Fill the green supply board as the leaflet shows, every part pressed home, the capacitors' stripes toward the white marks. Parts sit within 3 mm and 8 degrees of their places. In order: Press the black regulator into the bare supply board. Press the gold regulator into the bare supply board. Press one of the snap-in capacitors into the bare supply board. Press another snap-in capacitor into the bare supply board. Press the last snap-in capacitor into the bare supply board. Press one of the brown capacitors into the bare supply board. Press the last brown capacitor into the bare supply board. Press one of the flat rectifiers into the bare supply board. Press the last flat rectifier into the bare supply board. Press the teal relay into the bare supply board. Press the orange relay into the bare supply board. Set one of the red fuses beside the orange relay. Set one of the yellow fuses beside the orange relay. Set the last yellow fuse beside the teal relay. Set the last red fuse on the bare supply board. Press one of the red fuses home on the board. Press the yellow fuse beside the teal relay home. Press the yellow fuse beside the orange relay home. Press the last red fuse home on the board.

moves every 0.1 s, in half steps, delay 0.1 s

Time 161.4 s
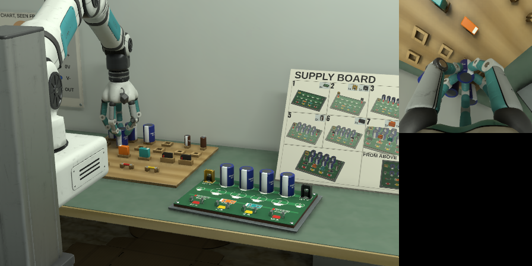C518 R441638698500600500423500564028t500478645i521492646m513518646r487517646l480493646e430532606

hold
R501496497m477467469r523469469
R501494497
R501490497
R501484497
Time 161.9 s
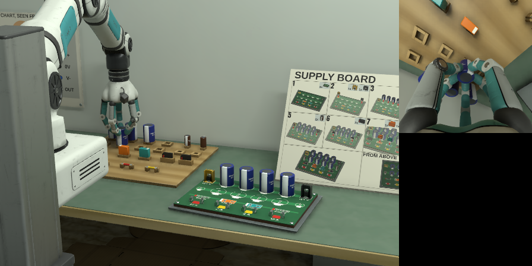C518 R441637698500600500423500564028t500479645i521493646m513518646r487517646l480493645e430531606

R503478496
R503474494
R517460480t500529480i459515465m476465466r524467466l540513466
R536436457t500532476i456516459m474462460r526464460l543514460
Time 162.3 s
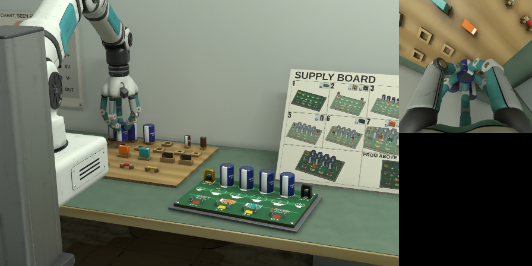C518 R441633697500600500423500564028t500479645i521493646m513518646r487517646l480493645e430529605

R557430432500502500500t500535472i453516452m472460453r528462454l546515454
R571444411t500536470i452517449m471459450r529461450l547515450
R581466400498502501500
R585484398498502501500l547515451
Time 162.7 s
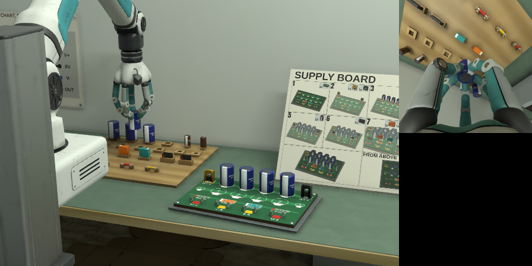C518 R457620679500600501424500565027t500479644i521493646m513519645r487517645l481494645e436509590

R585496398
R585498398500502500500
R585498398
R584498396497502499500
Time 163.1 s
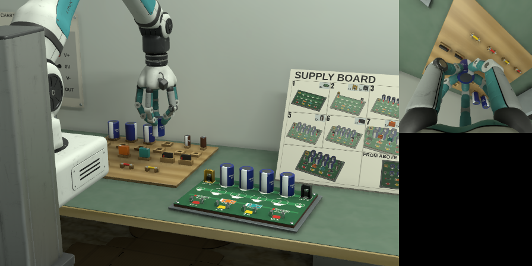C518 R473620660500600501425499566027t500479644i521493646m513519645r487517645l481494645e442501581

R584498396497502499500
R585498398
R585498398500502500500
R585498398500504500500
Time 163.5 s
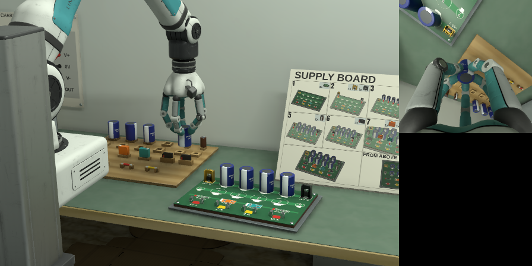C518 R494620634499600501425499567027t500479644i521493646m513519645r487517645l481494645e449494567

R585500398
R583504399499502498500t500535471m472458449r529461449
R580516402
R574534408499502498500
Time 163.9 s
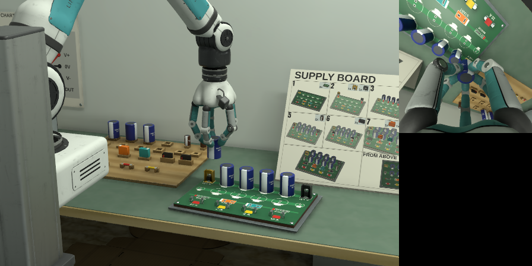C518 R510621615499600501427499568027t500479644i521493646m513519645r487517645l481494645e454493560

R559550427
R537558454
R518548477
R507528492
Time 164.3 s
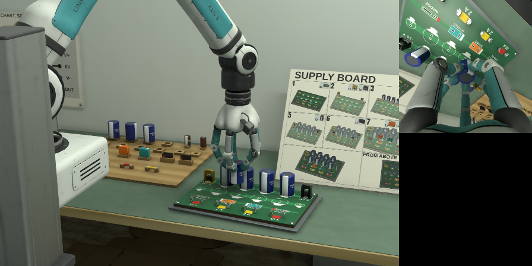C518 R521632601499600501427499569027t500479644i521493646m513518645r487517645l481494645e464496557

R499512498
R497502499
hold
hold
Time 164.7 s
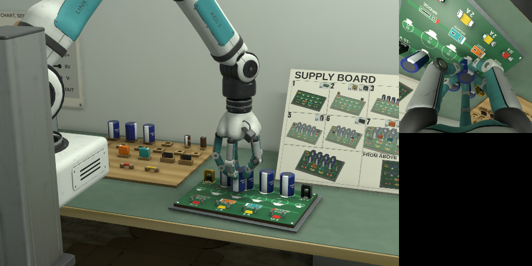C518 R522635601500600500427500569027t500479644i521493646m513518645r487517645l481494645e466498559

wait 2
R497498499
R496498500
hold
Rm473458449l546515452
hold
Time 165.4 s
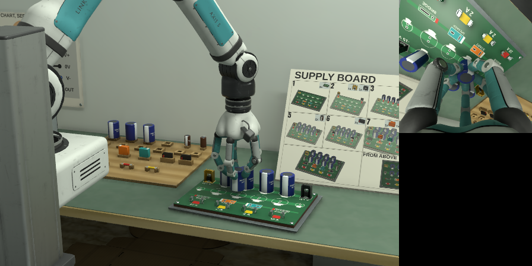C518 R521635601500600500427500568027t500479644i521493646m513518645r487517645l481494645e465498559

hold
R502502499
R504506500499498503500
R504508500
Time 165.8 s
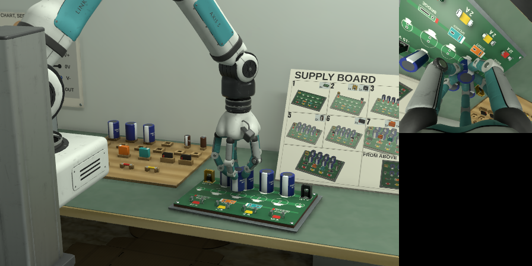C518 R521635601500600500427500569027t500479644i521493646m513518645r488517645l481494645e466498559

R502506499
R499504498
R499504498
R499506498t500535472i452518448m472458449l546515453
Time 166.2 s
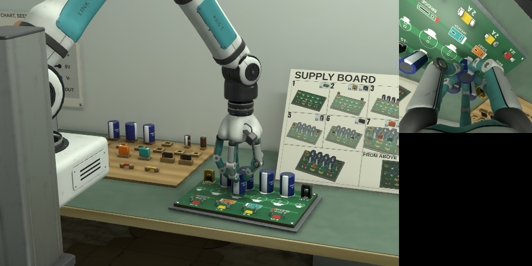C518 R522637602499600500427499568027t500479644i521493646m513518645r488518645l481494645e467500560

R499512498
R499520498
R499526498
R499530498
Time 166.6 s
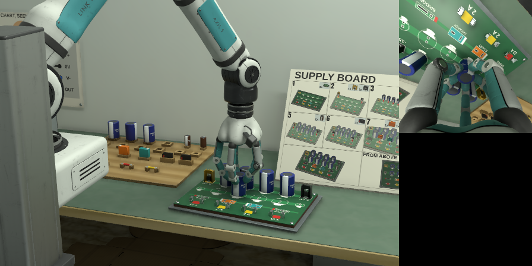C518 R522639602499600500427499568027t500479644i521493646m513518645r488517645l481494645e468501560

R499532498t500536470i452516449m471459450r528461451l546515450
hold
hold
R499520498
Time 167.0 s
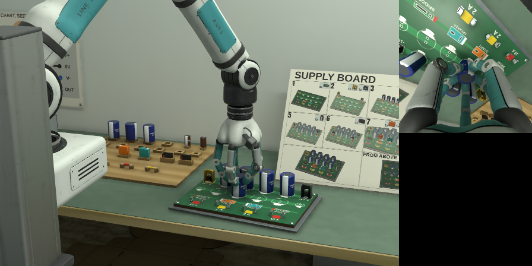C518 R522639602499600500427499568027t500480644i521493645m513519645r488518645l481494644e469501561

R499508498
R499500498
R499496498
R499494498
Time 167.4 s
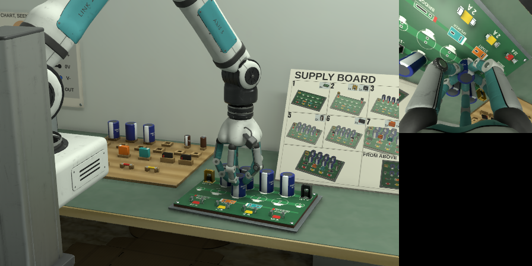C518 R522639602499600500427499568027t500480644i521493645m513519645r488518645l481494645e468501560

hold
hold
R499498498t500520488i470510480m482474480r518475480l529509480
R499500498t500499500i499500500m500499500r500499500l501500500
Ri500500501m500500501r500500501l500500501
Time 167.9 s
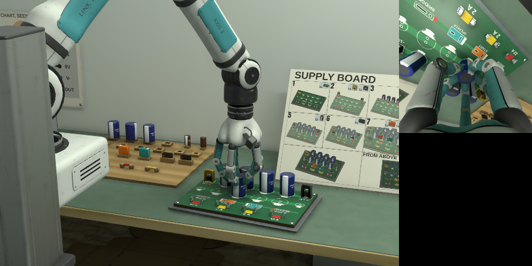C518 R522639602499600500427499568028t500479644i521493646m513519646r487518645l480494645e468501560

Ri500500499m500500499r500500499l500500499
Rt500500499i499500499m500500499r500500499l501500499
R499500498i500500499r500500499l500500499
R499490498t500499499i500500499m500500499r500501499l499500499
R497476499i500500499
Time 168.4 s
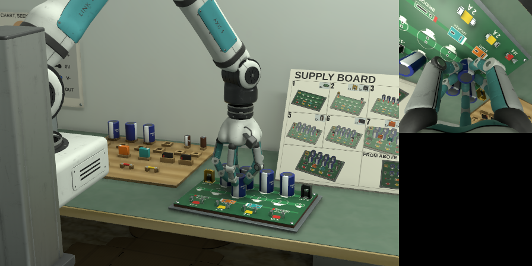C518 R522639602499600500427499568033t500476644i524492646m515521646r486520646l478493645e468501560

R494456505
R486446521502498499500
R469460550502496499500t500499501i502500501m501501501r498501501l497499501
R452482577504494498500t500497502i503499501m502502501r498502501
